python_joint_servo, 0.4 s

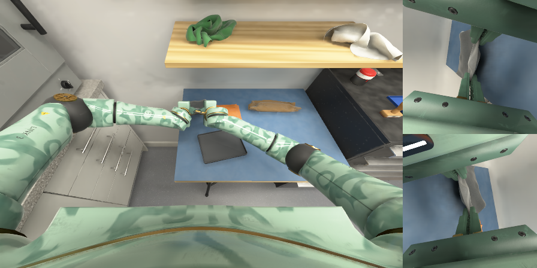R joints 47 15 -66 84 20 -66 -6, 592 -17 866, 75 20 -63, 64 0 77, 3. L joints 77 20 -110 87 32 -69 32, 592 67 863, 77 -7 -64, -64 0 -77, 4. Torso joints 361. Base. Head 0 58. Camera 127 0 1382, 53 0 -85, 0 -100 0
right.servo_j([0.818, 0.256, -1.156, 1.464, 0.355, -1.151, -0.107])
right.gripper.move(0.003)
left.servo_j([1.341, 0.342, -1.924, 1.522, 0.562, -1.198, 0.563])
left.gripper.move(0.004)
torso.move(0.361)
base.move(0.000, 0.000, 0.000)
head.move(-0.001, 1.013)

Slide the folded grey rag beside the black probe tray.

right.servo_j([0.803, 0.266, -1.127, 1.530, 0.586, -1.311, -0.127])
right.gripper.move(0.000)
left.servo_j([1.382, 0.358, -1.943, 1.588, 0.784, -1.197, 0.489])
left.gripper.move(0.000)
